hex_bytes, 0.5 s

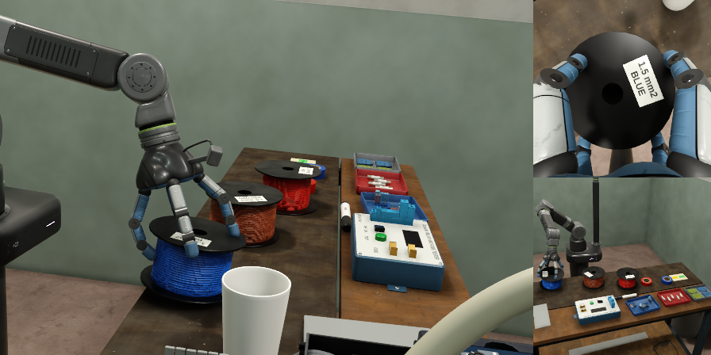R -91 362 887, 33 92 -20, -93 27 -25, 110, tips 0 -71 149, 77 0 148, 2 55 147, -66 -3 147. Camera 441, 2 27 96, 100 -9 0

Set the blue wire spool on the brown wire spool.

69B5CB4B57FD7F1804FC48008F17957BF8217A980184B8647CD7E2837
